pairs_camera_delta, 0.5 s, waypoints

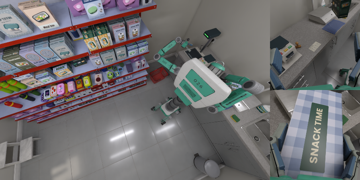R 1220 -51 1262, 79 48 39, -35 86 -37, 92. L 759 -562 1352, 86 51 4, -44 77 -46, 116. Base. Camera 1529, -1 -39 -92

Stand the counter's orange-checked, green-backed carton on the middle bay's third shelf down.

R: position x=-1 y=+0 z=-1 rotation rx=+0.0 ry=-0.3 rz=-0.8 grip=-4 | L: position x=-1 y=+0 z=+0 rotation rx=+0.1 ry=+0.1 rz=+0.0 | base forward=-122 left=+78 turn_left=+10.3
